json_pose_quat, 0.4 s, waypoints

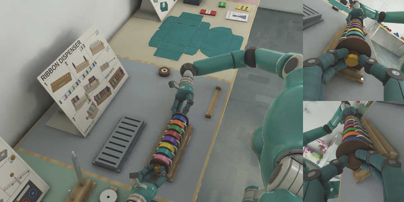R 462 -107 838, -19 96 -21, 65 -4 -76, 14, tips 0 -16 144, 12 11 145, -12 18 146. L 457 171 835, -5 -98 -20, -89 -5 45, 17, tips 0 17 144, 12 -17 146, -12 -18 146. Base. Camera 236 762 1750, 28 -68 -68, -93 -37 -1
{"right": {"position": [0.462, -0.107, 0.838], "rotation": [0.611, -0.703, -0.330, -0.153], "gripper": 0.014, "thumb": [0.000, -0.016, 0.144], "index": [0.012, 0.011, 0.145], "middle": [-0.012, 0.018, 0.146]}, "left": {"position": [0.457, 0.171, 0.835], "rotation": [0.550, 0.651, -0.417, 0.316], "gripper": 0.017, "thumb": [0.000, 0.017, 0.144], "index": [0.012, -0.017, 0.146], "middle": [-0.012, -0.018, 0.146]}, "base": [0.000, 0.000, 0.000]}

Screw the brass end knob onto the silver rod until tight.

{"right": {"position": [0.460, -0.108, 0.835], "rotation": [0.611, -0.704, -0.330, -0.149], "gripper": 0.000, "thumb": [0.000, 0.012, 0.129], "index": [0.012, -0.002, 0.139], "middle": [-0.012, -0.008, 0.134]}, "left": {"position": [0.458, 0.172, 0.834], "rotation": [0.547, 0.651, -0.419, 0.318], "gripper": 0.022, "thumb": [0.000, 0.020, 0.145], "index": [0.012, -0.020, 0.146], "middle": [-0.012, -0.021, 0.147]}}
